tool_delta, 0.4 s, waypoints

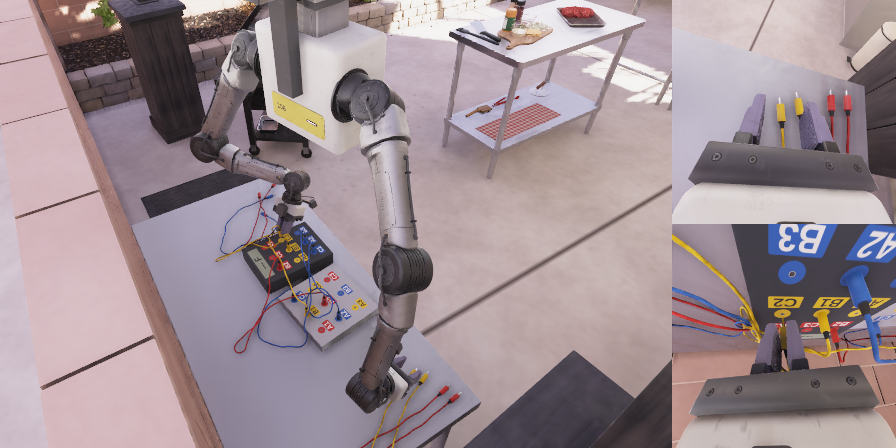R -199 1070 1118, -32 87 -37, 77 0 -64, 11. L 170 1110 612, 69 46 57, 64 0 -77, 44. Base. Camera 1163, -1 68 73, 100 2 0

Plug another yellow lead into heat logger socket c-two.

R503499503499500501489 L497500505500501499478 B500500500
